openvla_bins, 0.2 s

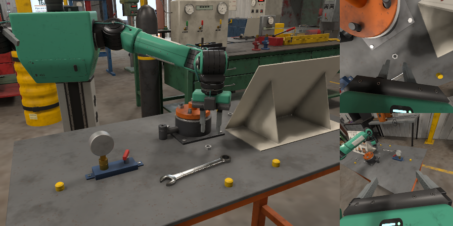R -540 -216 882, 76 62 -20, -50 35 -79, 110. L 128 49 882, 2 94 35, 96 8 -27, 36. Base. Camera 426, -2 -94 -35

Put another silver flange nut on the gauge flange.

128 128 128 128 128 128 255 128 128 128 127 127 128 84 128 128 128
